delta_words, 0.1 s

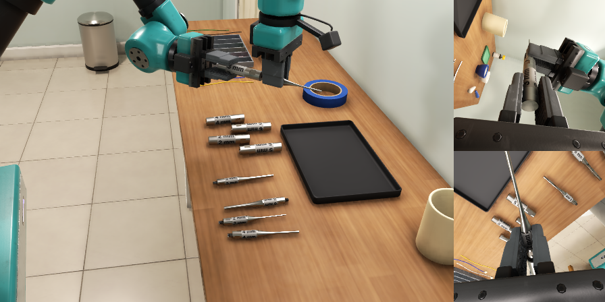R 91 349 751, 1 100 1, -51 1 -86, 11. L 5 355 801, 86 0 -51, 8 -99 13, 18. Camera 545, 0 56 83, 100 -1 0

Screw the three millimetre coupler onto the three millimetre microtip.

R near 1 ccw 1 close 11 L right 0 tipaway 23 tipright 14 close 8
